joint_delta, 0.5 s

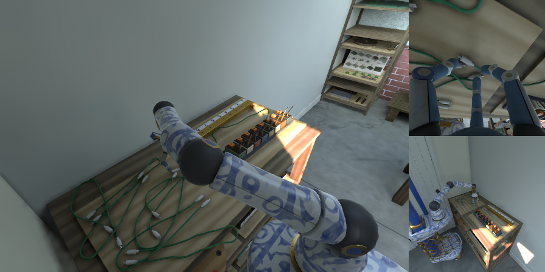R joints -36 65 -65 73 52 74 74, 625 13 897, -2 -10 -99, -17 -98 10, 38, tips 0 -47 147, 15 9 147, -15 8 147. Torso joints 520. Base. Camera 95 378 1537, 56 -54 -63, -71 -70 -3

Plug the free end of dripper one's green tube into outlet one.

R504501506511514492514499i500500500m500500500 B500500500
